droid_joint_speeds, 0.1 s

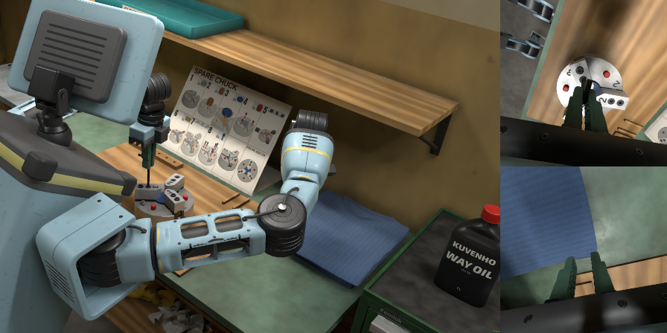R joints 131 42 -83 74 -87 106 -58, 601 -321 161, 0 -1 -100, -100 -1 0, 22. L joints 127 14 -69 105 103 -111 -160, 402 22 183, -1 3 -100, 97 25 0, 6. Torso joints 353. Base. Camera -377 -901 893, 69 52 -50, 65 -75 11

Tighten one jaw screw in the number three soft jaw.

[0.01, 0.00, 0.00, -0.01, 0.00, 0.01, 0.00, 0.80, 0.20, 0.01, -0.08, -0.09, 0.16, 0.06, 0.13, 1.00, -0.006, 0.000, 0.000, 0.00]
